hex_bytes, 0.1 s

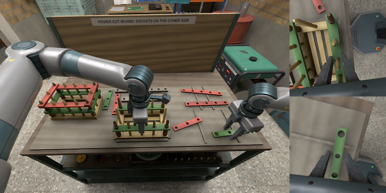R 408 566 290, 8 100 1, 10 0 -100, 46. L -19 488 277, 0 100 0, 2 0 -100, 28. Base. Camera 598, -1 73 68, 100 1 0

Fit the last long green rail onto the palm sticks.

800800800800800800A3F8007FF819800800800FF2800800800
